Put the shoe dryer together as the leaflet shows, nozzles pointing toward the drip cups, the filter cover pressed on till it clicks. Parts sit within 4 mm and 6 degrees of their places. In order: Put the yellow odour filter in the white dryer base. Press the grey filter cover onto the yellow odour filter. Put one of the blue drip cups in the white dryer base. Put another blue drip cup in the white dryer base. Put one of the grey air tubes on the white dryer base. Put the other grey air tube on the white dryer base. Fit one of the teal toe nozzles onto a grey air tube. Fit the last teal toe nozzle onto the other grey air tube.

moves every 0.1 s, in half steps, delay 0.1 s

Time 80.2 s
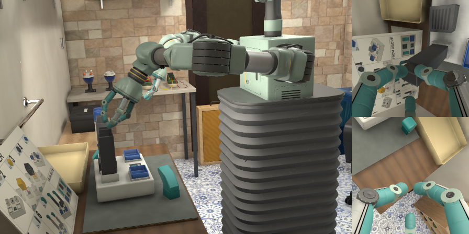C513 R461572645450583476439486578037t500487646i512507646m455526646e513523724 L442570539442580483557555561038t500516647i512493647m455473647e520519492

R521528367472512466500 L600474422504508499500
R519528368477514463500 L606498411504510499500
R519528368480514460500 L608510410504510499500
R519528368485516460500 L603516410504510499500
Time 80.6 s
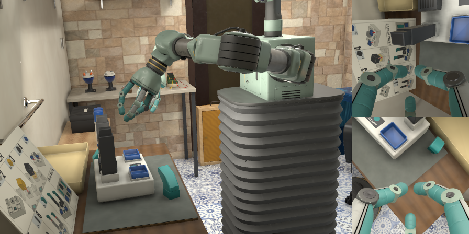C513 R465578620465586464445512583037t500487646i512507646m455526646e498525708 L457562527442580487560553559038t500516647i512493647m455473647e537518476

R519528368489516459500 L598516416503508498500
R517528369495518460500 L587514426502506499500
R517528369497518461500 L574510438502504499500
R517528369503520462500 L558508453502504499500
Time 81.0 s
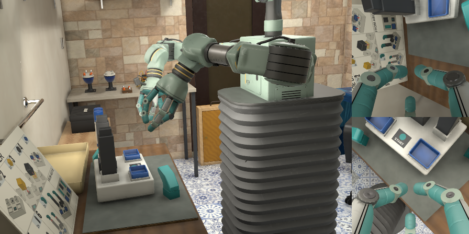C513 R469584592487590459463534586037t500487646i512507646m455526646e486531686 L478566509441581493564552557038t500516647i512493647m455473647e561524463

R519528368507520464500 L542506466
R521528367510520469500 L525502483
R521530367511518473500
R519530368513518477500
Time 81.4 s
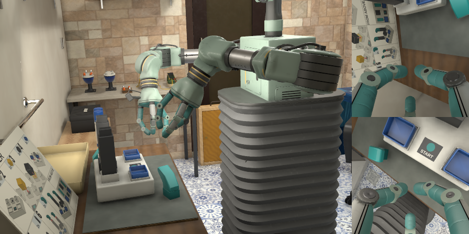C513 R472590567504593463483537591037t500487646i512507646m455526646e480535658 L486568502441581495565551556038t500516647i512493647m455473647e573527459

R518530374514516481500 L502496503
R517530387513514487500
R518530405510512490500
R512532436505508494500
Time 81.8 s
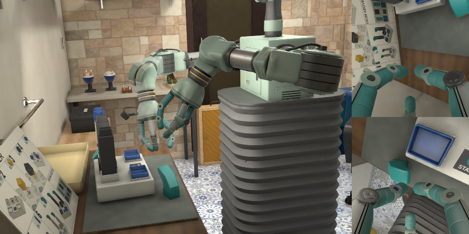C513 R476596545513595470496531595037t500487646i512507646m455526646e484538629 L487568502442581495565551556038t500516647i512493647m455473647e574527459

R508532463
R503522486500502500500
hold
R502500503
